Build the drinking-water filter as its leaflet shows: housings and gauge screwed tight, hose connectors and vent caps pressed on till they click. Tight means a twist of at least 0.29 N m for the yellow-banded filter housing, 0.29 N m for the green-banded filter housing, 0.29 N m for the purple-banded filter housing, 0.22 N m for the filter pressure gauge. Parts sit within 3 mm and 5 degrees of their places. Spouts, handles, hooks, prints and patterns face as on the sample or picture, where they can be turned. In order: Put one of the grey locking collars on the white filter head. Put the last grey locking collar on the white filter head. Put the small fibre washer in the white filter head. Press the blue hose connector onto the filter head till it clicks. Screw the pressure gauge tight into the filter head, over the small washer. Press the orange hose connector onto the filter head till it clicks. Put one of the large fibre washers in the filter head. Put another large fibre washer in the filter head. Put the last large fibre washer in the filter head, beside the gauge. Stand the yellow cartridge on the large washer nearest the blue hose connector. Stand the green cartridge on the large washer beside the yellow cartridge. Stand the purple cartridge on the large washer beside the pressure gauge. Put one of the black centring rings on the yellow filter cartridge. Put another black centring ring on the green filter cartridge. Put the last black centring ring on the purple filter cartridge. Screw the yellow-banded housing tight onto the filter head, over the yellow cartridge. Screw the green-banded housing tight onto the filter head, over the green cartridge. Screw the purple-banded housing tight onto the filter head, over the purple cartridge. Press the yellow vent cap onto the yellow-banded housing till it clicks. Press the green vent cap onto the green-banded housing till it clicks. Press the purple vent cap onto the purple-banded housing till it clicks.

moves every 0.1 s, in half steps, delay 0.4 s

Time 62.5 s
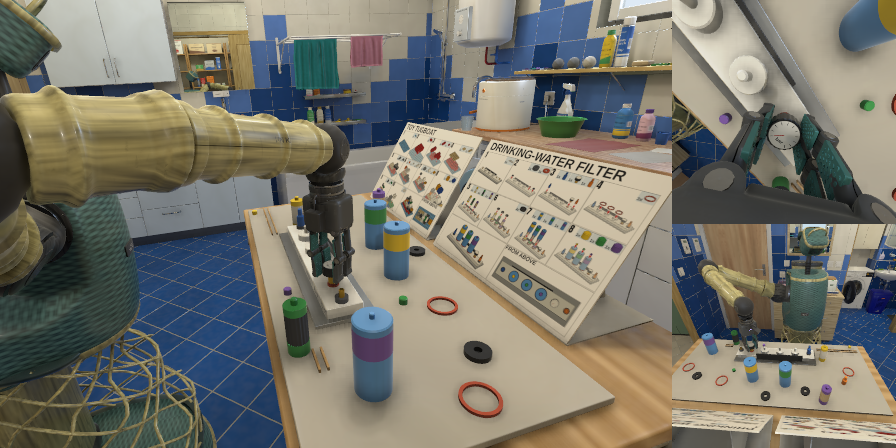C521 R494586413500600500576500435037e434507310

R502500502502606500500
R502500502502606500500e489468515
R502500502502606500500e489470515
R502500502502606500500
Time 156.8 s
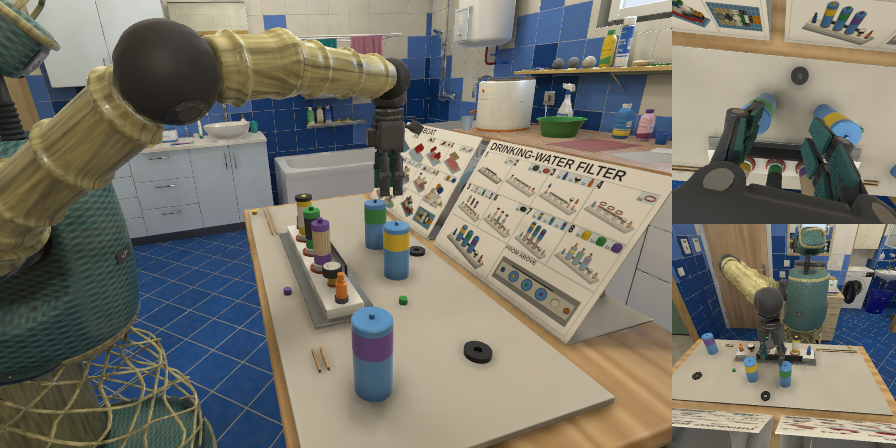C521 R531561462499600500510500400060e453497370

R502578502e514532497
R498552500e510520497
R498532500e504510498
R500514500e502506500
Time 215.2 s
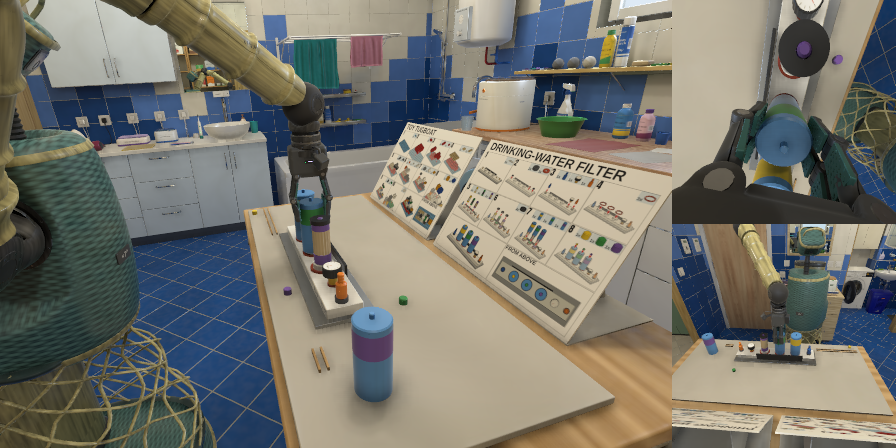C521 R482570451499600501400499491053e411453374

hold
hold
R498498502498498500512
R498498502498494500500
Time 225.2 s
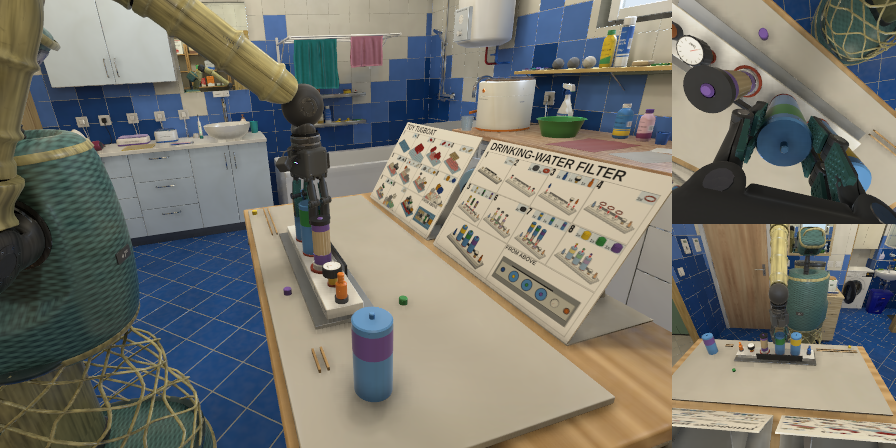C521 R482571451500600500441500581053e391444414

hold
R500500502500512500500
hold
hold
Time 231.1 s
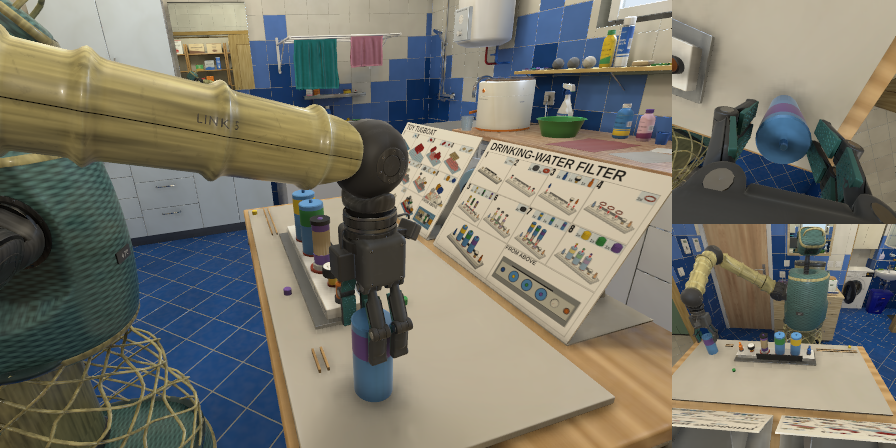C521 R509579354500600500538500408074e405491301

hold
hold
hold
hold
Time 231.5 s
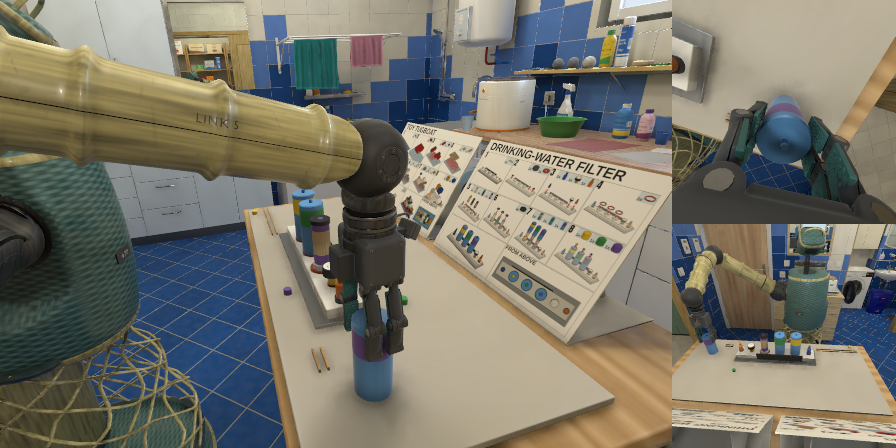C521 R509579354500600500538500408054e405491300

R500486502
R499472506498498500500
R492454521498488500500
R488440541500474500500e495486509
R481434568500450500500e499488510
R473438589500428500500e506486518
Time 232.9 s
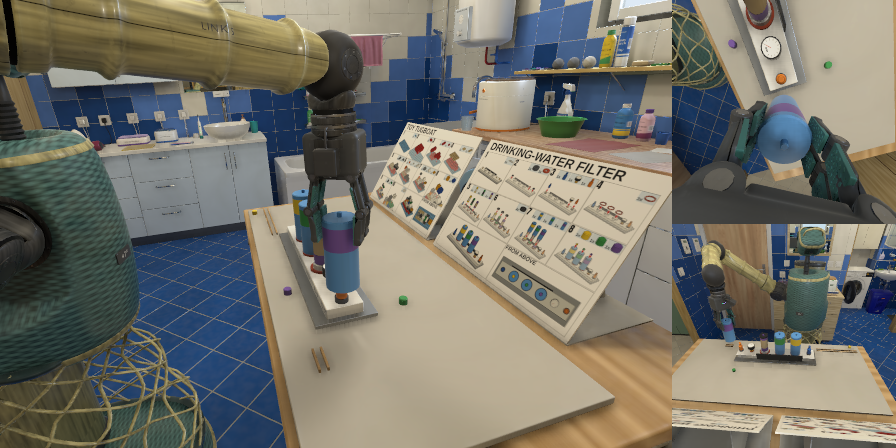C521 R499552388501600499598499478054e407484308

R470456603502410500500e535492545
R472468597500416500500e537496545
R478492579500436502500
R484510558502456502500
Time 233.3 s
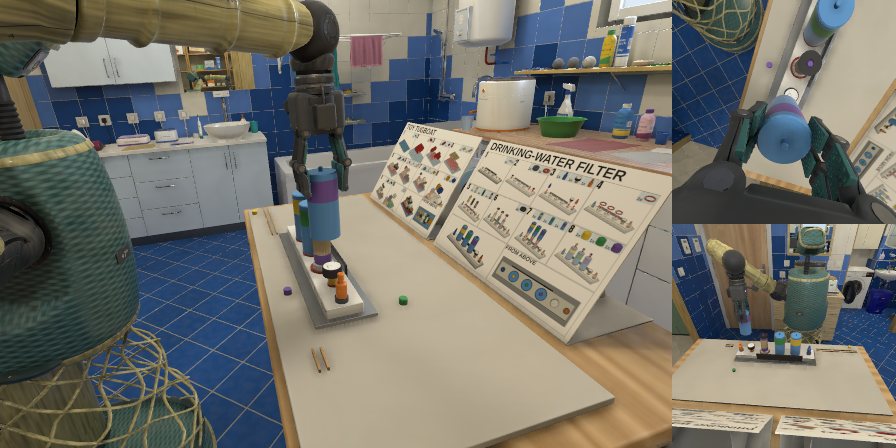C521 R491540410501600499589500545054e413481317

R489518535502476500500
R494516517
R497510506500498500500
hold
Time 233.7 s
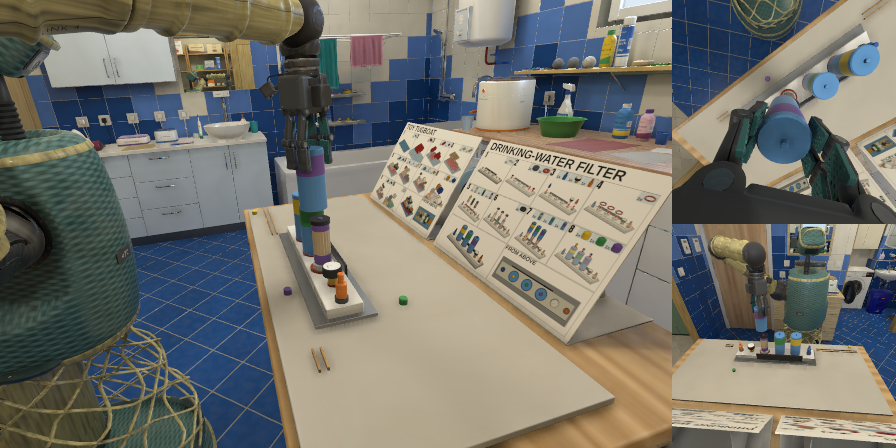C521 R485536429500600499552501585054e420480326

hold
hold
R512500495
R521504490
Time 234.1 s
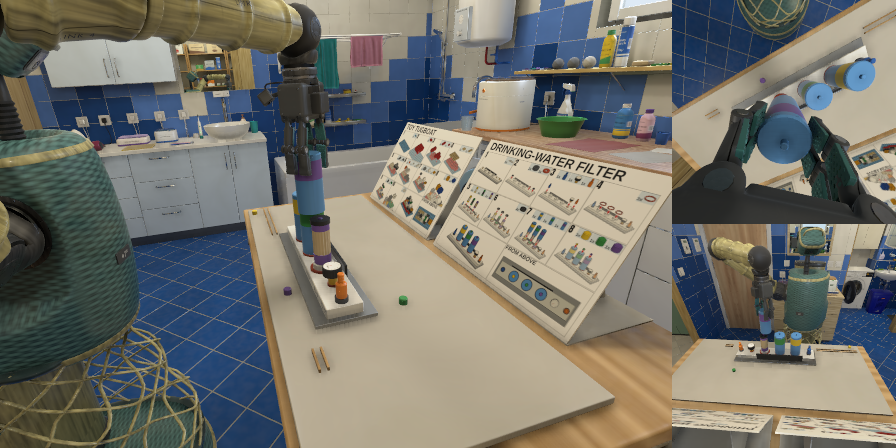C521 R484538433500600500546500589054e423480329

R519514490
R511522493
R504524498
R502526500e510514495
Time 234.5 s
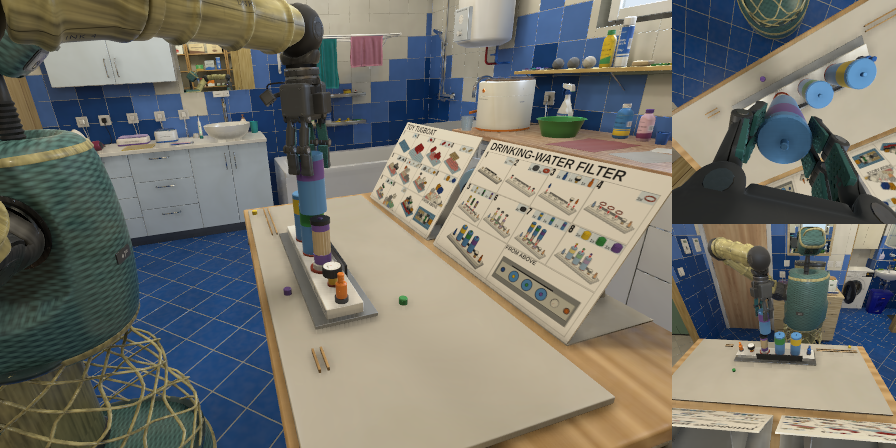C521 R486539432500600500546500589054e423481329

R500536502
R500548500
R500554500
R500554500
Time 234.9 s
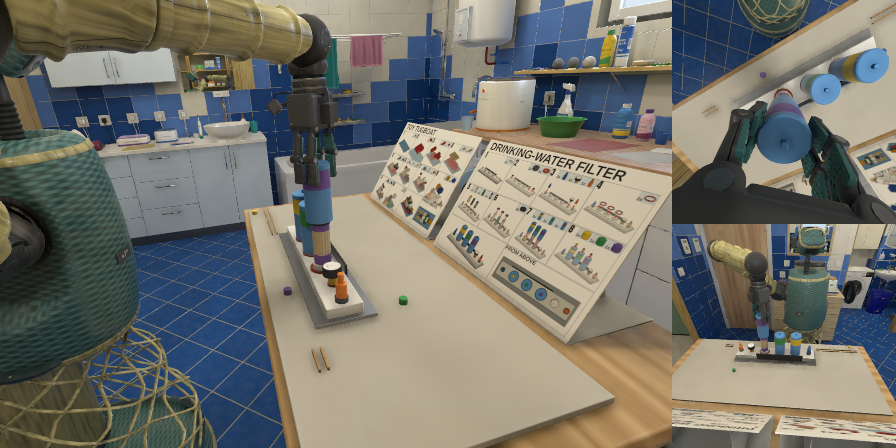C521 R488543431500600500546500589054e424482328

R500556502e514520495
R498552502e516522494
R498540500
R498524500
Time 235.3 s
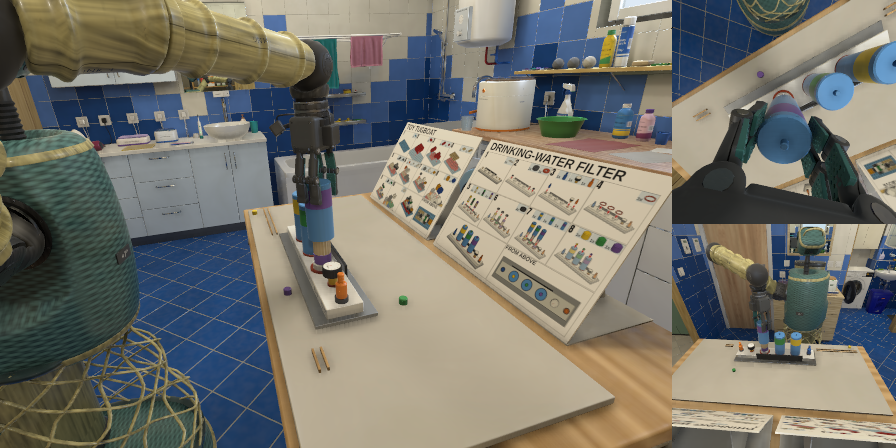C521 R488554431500600500546500589054e427486327

R500510502
hold
R500500500
hold
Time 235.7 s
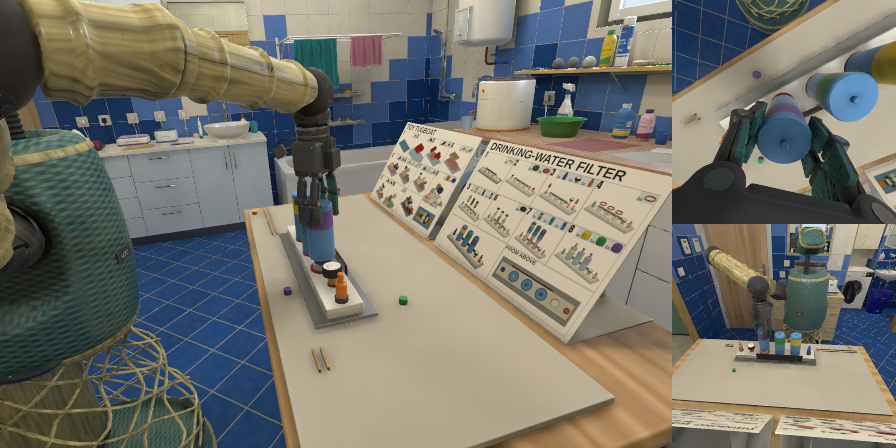C521 R488564431500600500546500589054e429490326

hold
R500504500
R500512500
R498514500
R498512500
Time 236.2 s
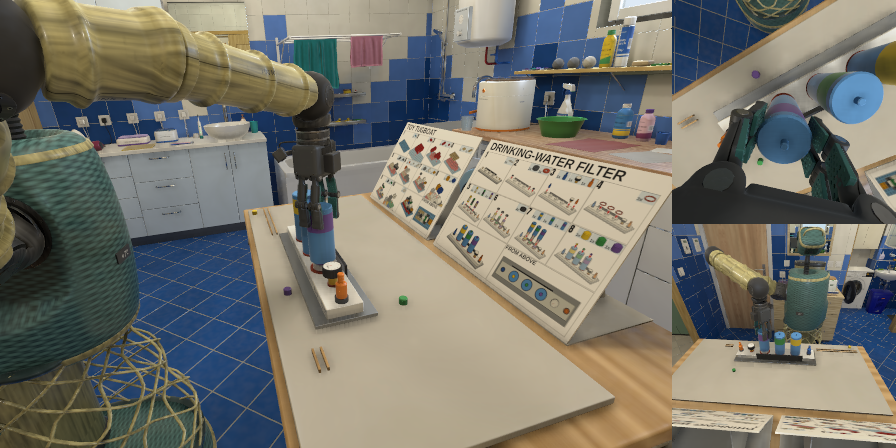C521 R488565431500600500546500589054e430490326

R498506500
hold
hold
R498504500500530500500
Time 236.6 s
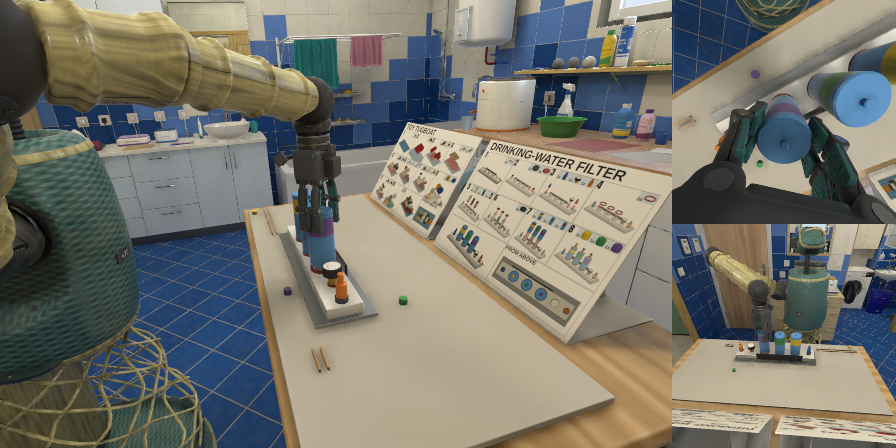C521 R488568431501600500546500589054e430491326

R498504500500562500500e491482509
R498504500500586500500
R498504500502602500500
R498504500500610500500e477456526
R498504502500610500500
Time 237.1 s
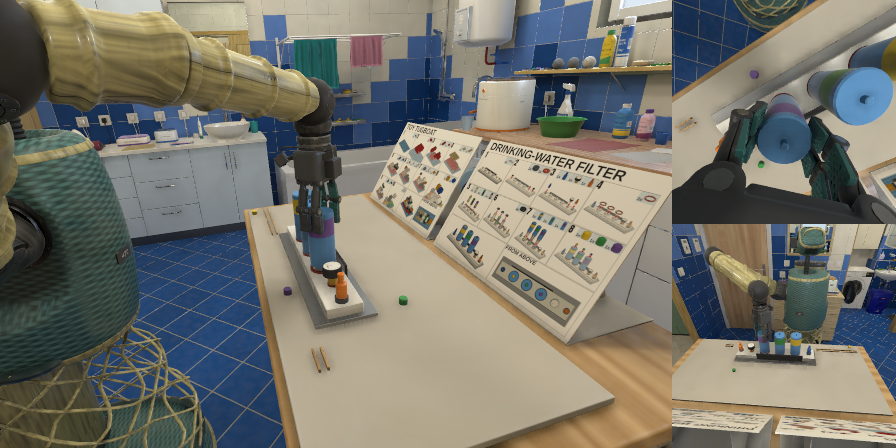C521 R489568431500600500553500585054e430489327

R500504502500610500500
R500504502500612500500e474448539
R500504502500612500500
R500504502500610502500e473448547
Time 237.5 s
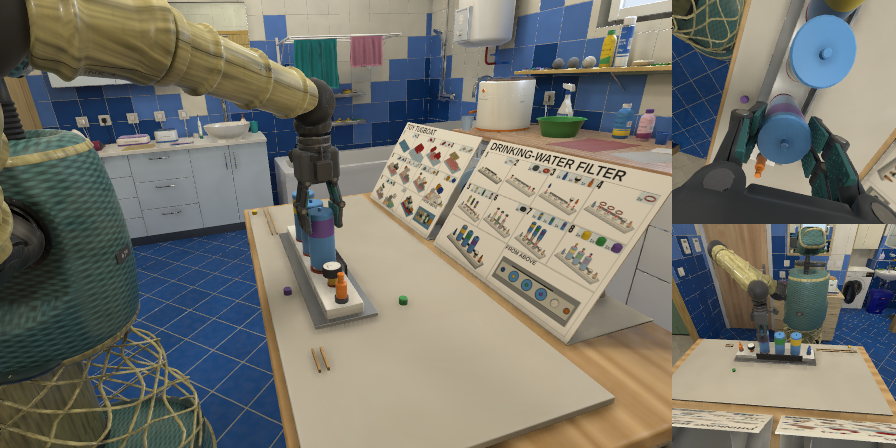C521 R489568431500600500596500529054e426482331

R500502502500612502500
R500502502500610502500e470450559
R500502502500610502500
R500502502500610502500e469454567
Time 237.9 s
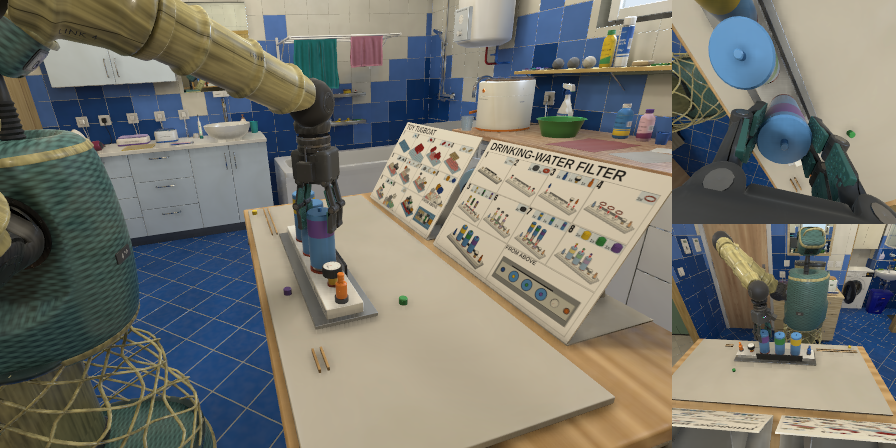C521 R488568431500600500586500450054e420471339

R500502502500610502500
R500502502500608502500
R500502502500610502500e466460584
R500502502500610500500
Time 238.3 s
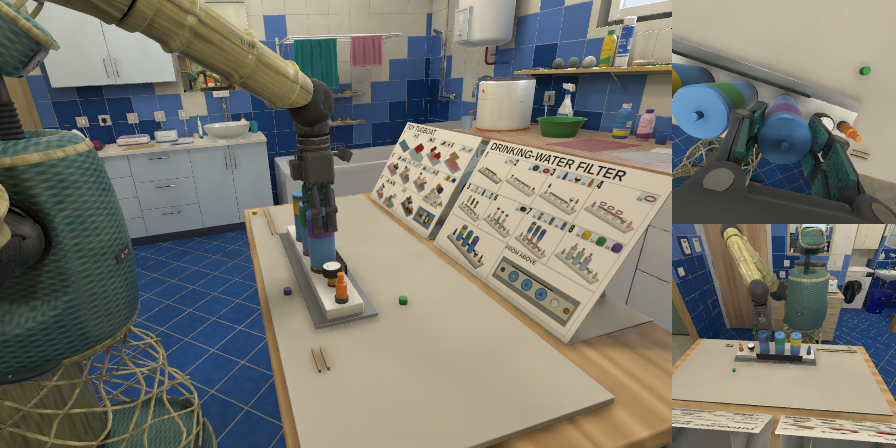C521 R488568431500600500521500402054e412459352

R500502502500610500500e465468594
R500502502498610500500
R500502500498610500500e466478604
R500502500498610500500
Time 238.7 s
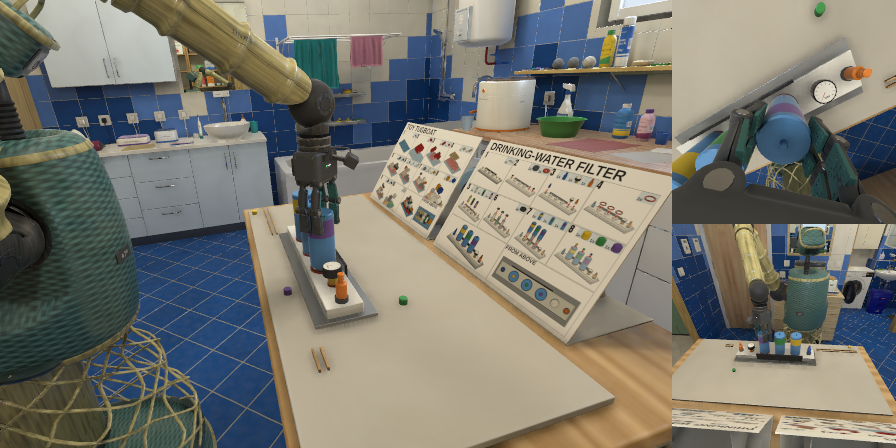C521 R488569431500600500443500418054e405450368

R500502500498608502500
R500502502498608502500e473498611
R500502502498610502500
R498502502498606504500e478510607
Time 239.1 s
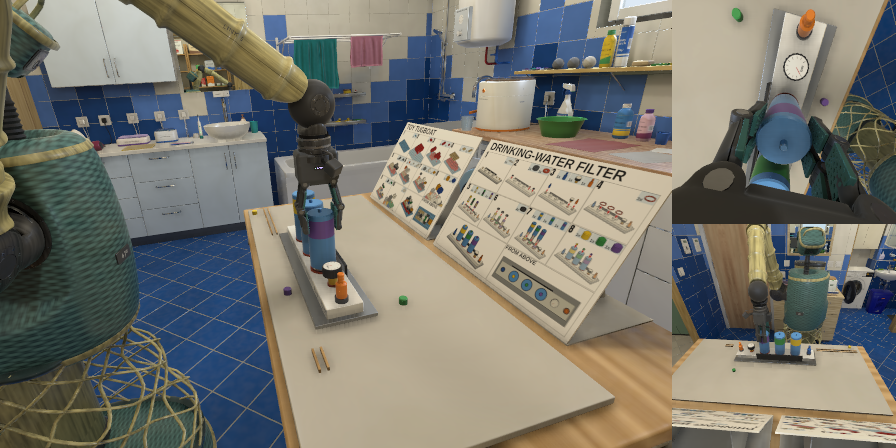C521 R489569431500600501401500487054e397444388

R498502502498590504500
R498502502500570502500
R498500502500540502500
hold
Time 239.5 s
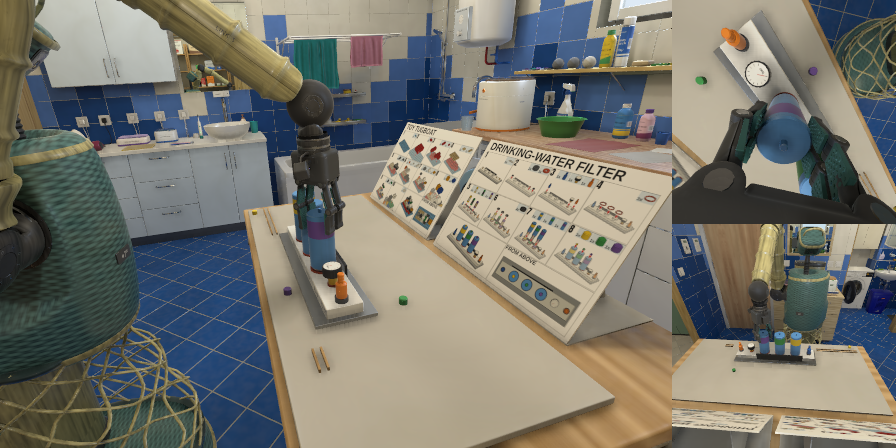C521 R489569431501600501423500564054e390443411

hold
R498502502500498502511
R498502502500494502500
R498502500500470502500e510494461
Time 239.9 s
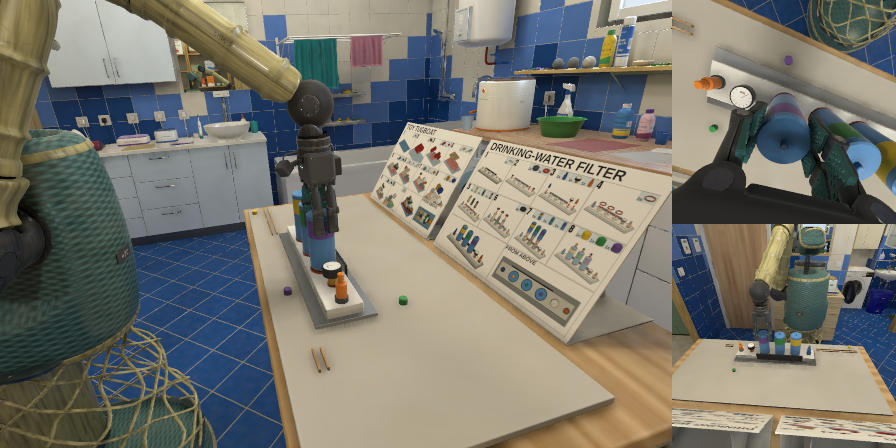C521 R489569431501600500466500594054e387445427

R500500498500442500500
R500498498500418500500
R500498500500402500500e524490403
R500500502500394500500
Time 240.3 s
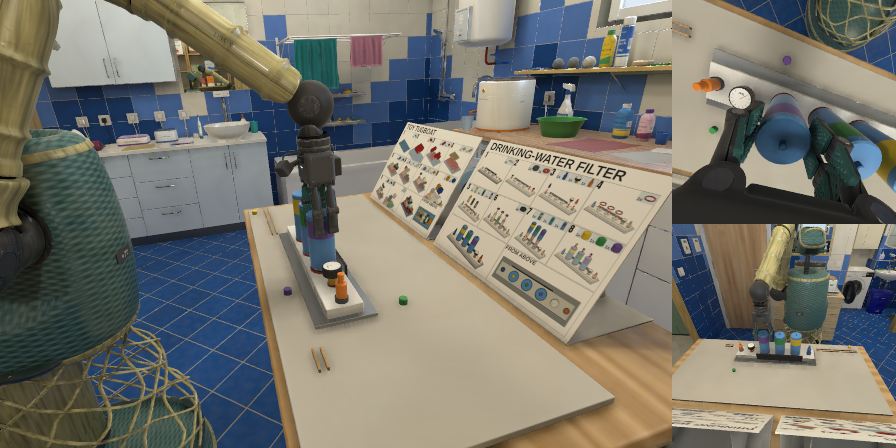C521 R489569431501600500465500594066e387445427

R500502498500394500500e530500395
R500500500500396500500
R500500500500396500500e532512400
R500500500500394500500
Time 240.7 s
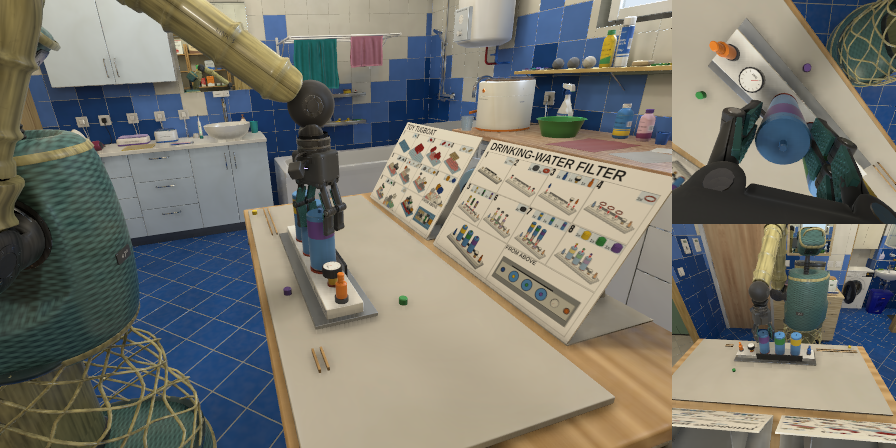C521 R489569431500600500420500560065e391443411

R500502500500394500500e535524404
R500500500500394500500
R500500500500396500500e537534410
R500500500500396500500
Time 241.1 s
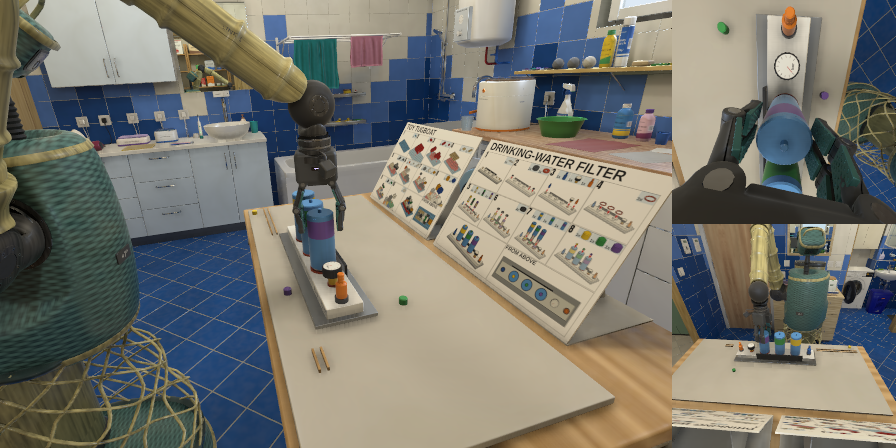C521 R489569431500600500401500485065e397444389

R498500500500394500500e538542418
R498500502500394500500e536546420
R500500500500396498500
R500502500500396498500e536550434
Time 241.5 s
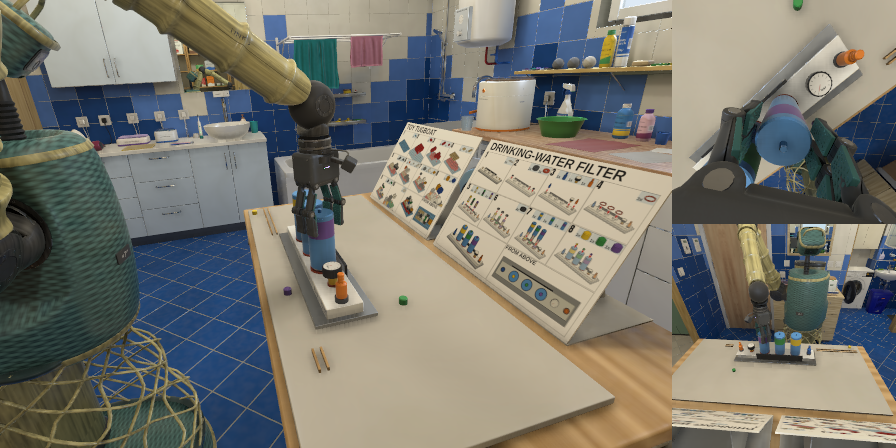C521 R489569431500600500441500419065e405450369

R500500500498398500500
R500500500500412500500e529544453
R500500502500434500500
R498500502500464500500
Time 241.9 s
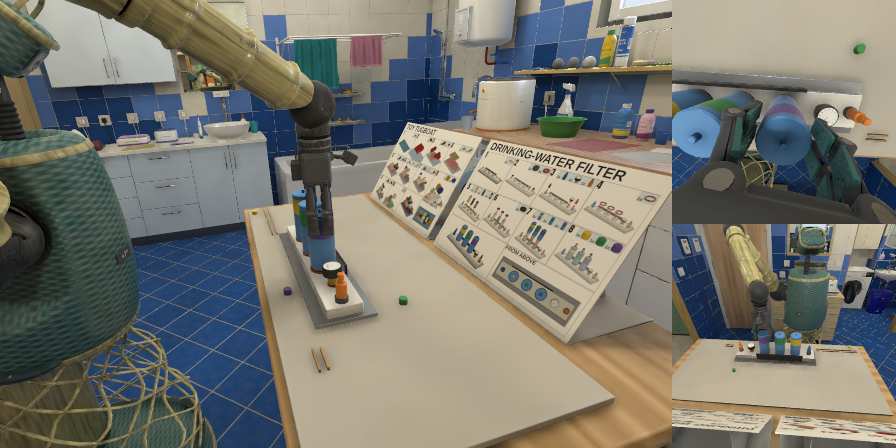C521 R489569430500600500517500401065e412459352

R500500502500488500500
hold
hold
R498500500500500500481
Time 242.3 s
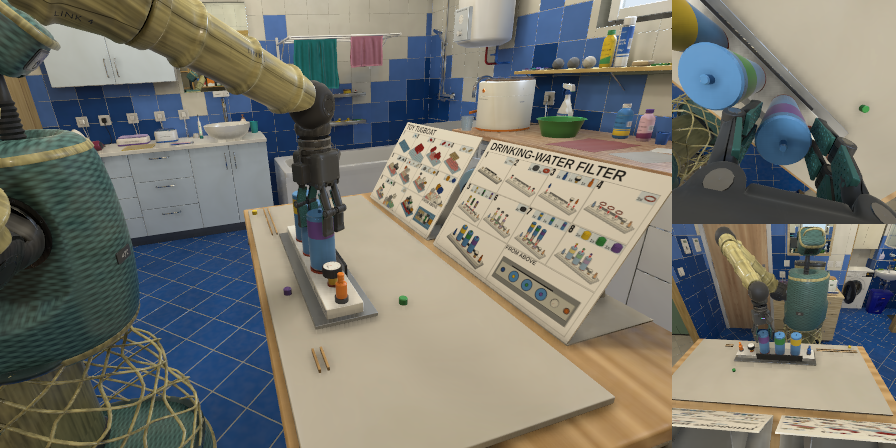C521 R489569430500600500573500432065e418468342

R498500500500506500500
R500500500500530500500e493490511
R500500500500556500500
R500500500500582500500e476462541
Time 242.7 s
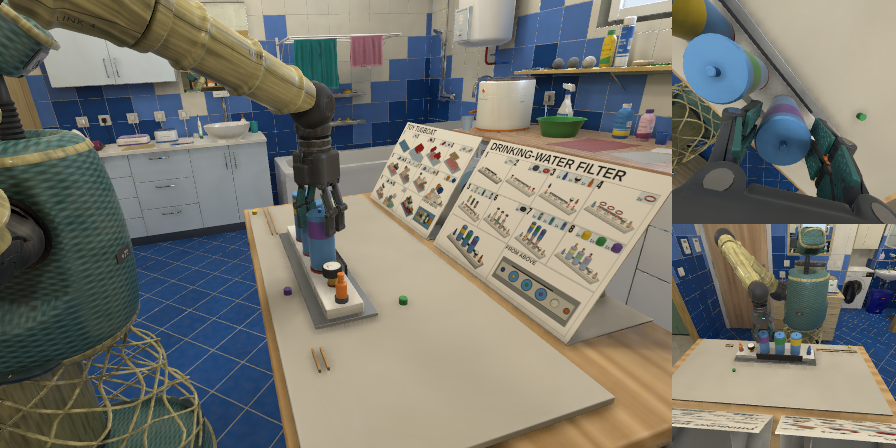C521 R489569431500600500577500436065e419469341

R500500500500600500492
R500500500500608502500e466452564
R500500500500608502500
R500500500500606500500e465454574
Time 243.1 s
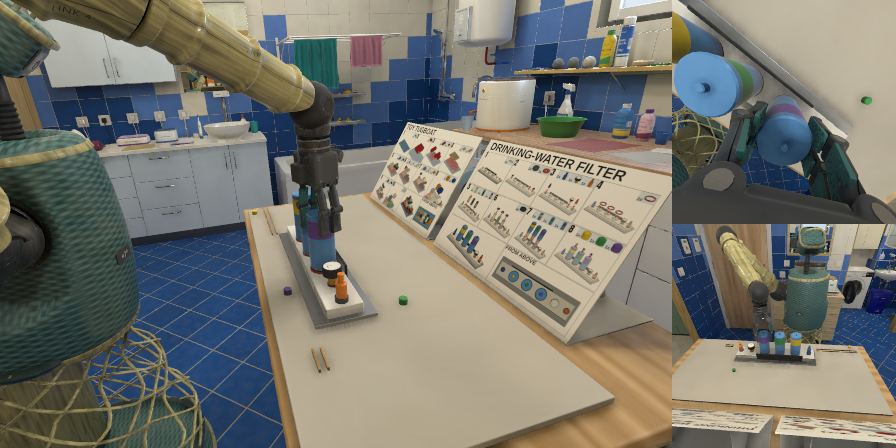C521 R488569431500600500556500417053e417466344

R500500500500606500500
R500500500500606500500
R500500500500608500500e463464590
R500500500498608500500
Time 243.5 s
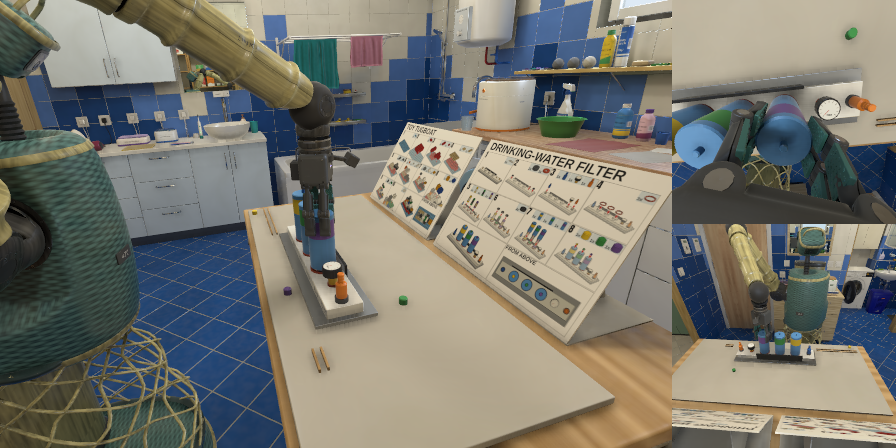C521 R488570431500600500479500402053e410456357

R500500500498606500500e466474598
R500498500498606500500
R500498500498608500500e468486604
R500498500498608502500
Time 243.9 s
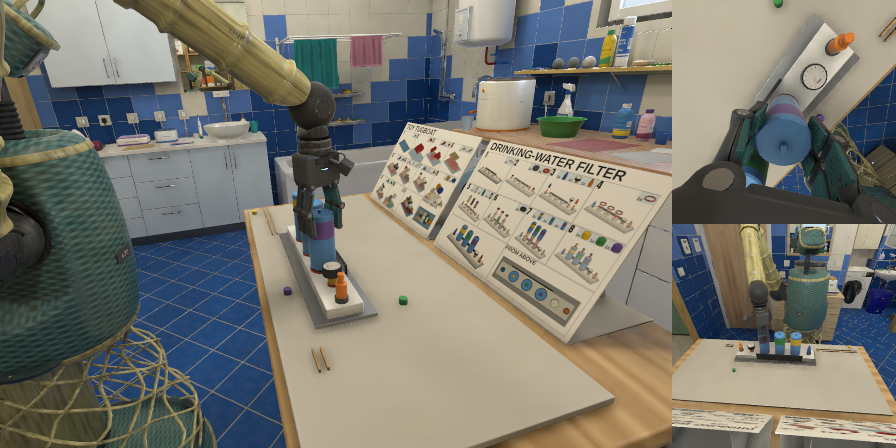C521 R489570431500600501415500447053e403448375

R500498500498606502500
R500498500498606502500e475506609
R500498500498604502500
R500498500500588502500
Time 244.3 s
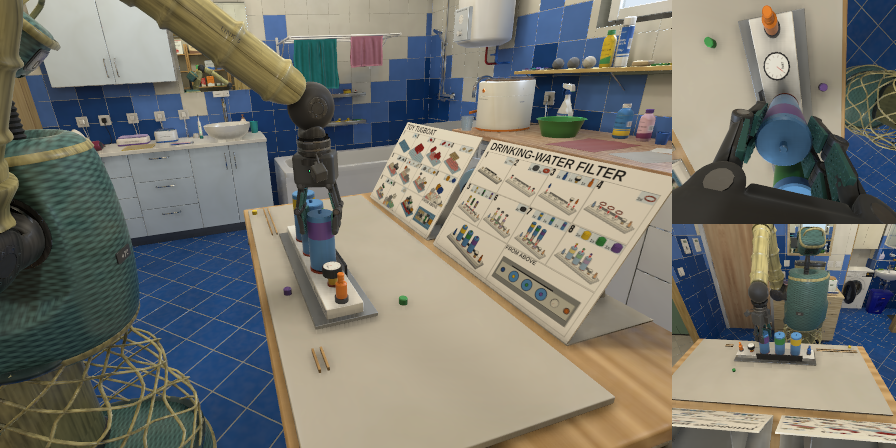C521 R489570431500600501403500525053e395443395

R500498500500568500500e486512566
R500498500500538500500
hold
hold
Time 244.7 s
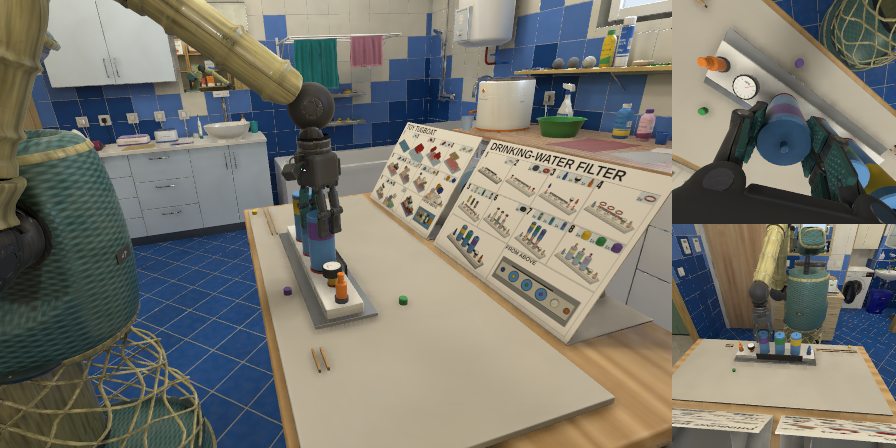C521 R489570430500600501448500586053e390444418

R500498500500500500512
R500498500500494500500
R500498500498470500500
R498500500498444500500
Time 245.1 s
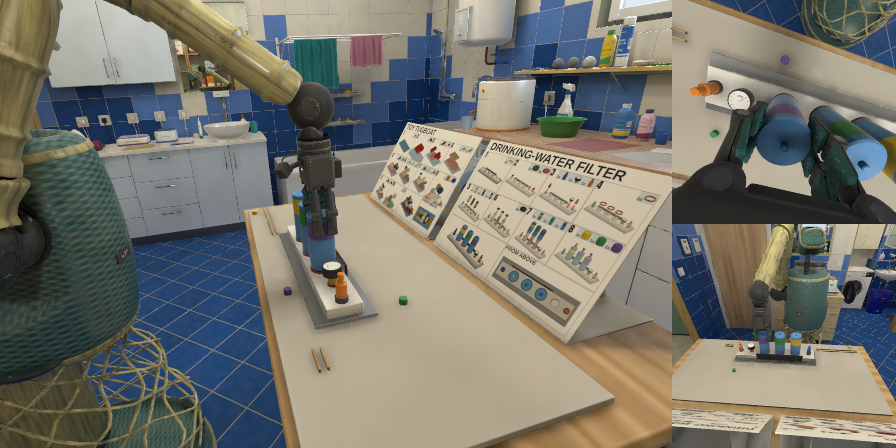C521 R489570430500600500470500596053e388446427

R498502500500420500500e518488418
R500500500500402500500
R502500500500394500500e528494395
R500500500500394500500
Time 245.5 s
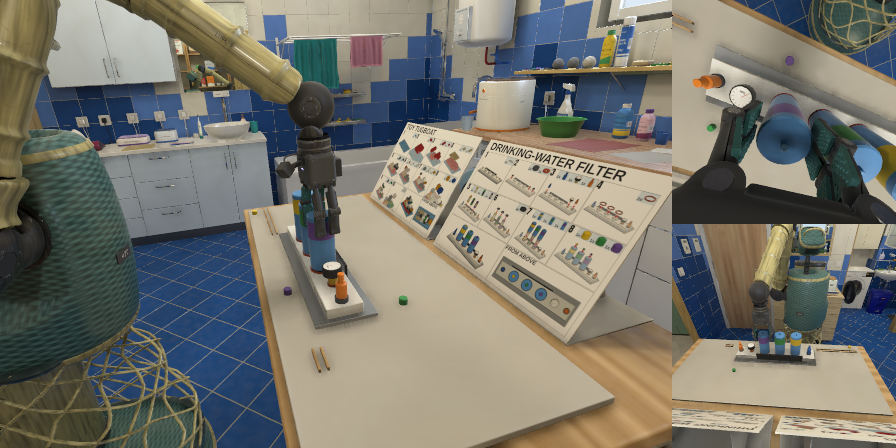C521 R489570431500600500456501590065e388445425

R500500500500396500500e530504397
R500500500500394500500
R500500500500394500500e532518400
R498502500500396500500
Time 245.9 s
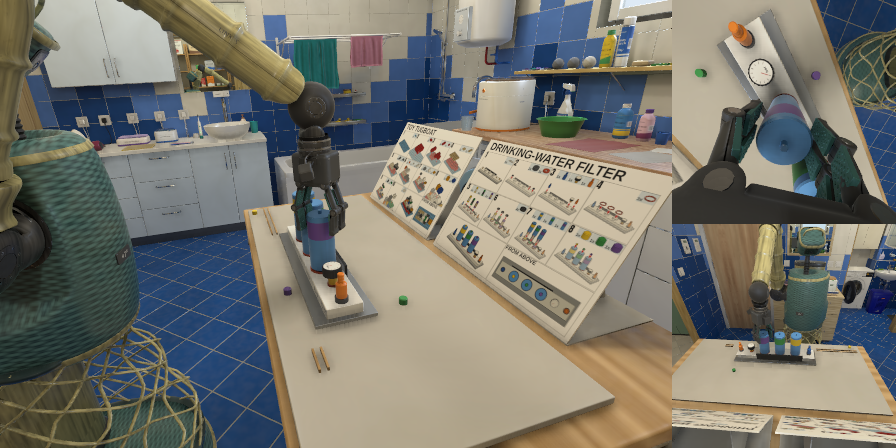C521 R489570431500600500407500538065e393443406

R498500500500394500500e535528406
R500500500500394500500e537532408
R500500500500396500500e537538412
R500502500500396500500
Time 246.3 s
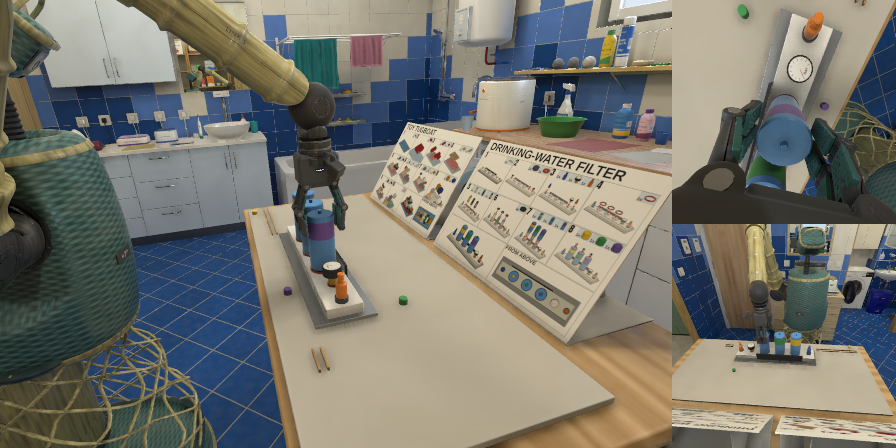C521 R489570431500600500408500460065e399445384

R500500500500394498500e536546422
R500500502500394498500
R500500500498394500500e537552432
R500500500498398500500
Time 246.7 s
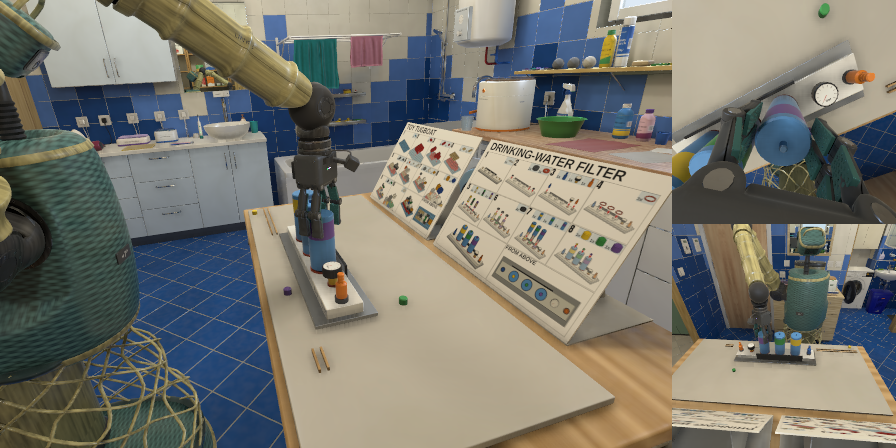C521 R489570430500600500464500407065e407452364

R500500500500412500500
R498500502500432500500e521534464
R498500502500462500500
hold
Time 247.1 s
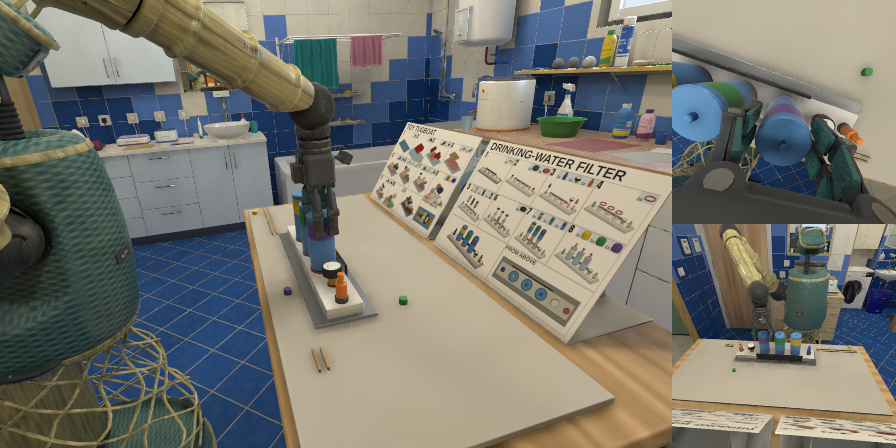C521 R489570430500600500542499409065e415462349

hold
hold
R500500500500500500481
R500500500500506500500
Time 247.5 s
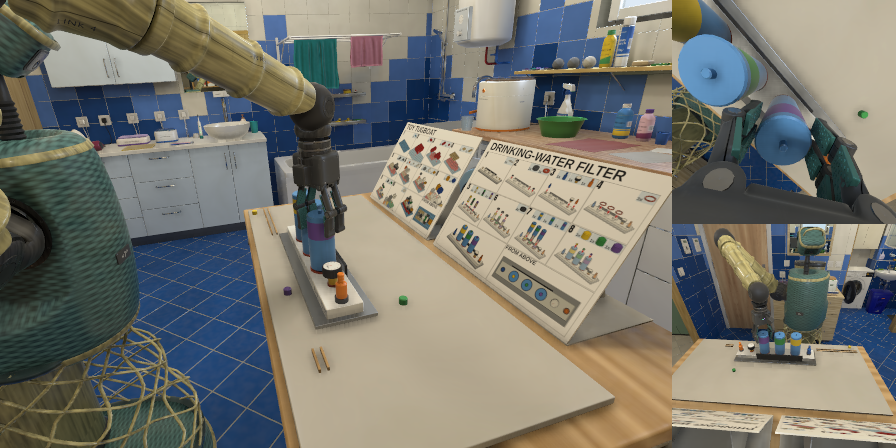C521 R489570430500600500575500434065e419469341

R498500502500530500500
R500500500500558500500
R500500500500582500500e476462543
R500500500500600502492
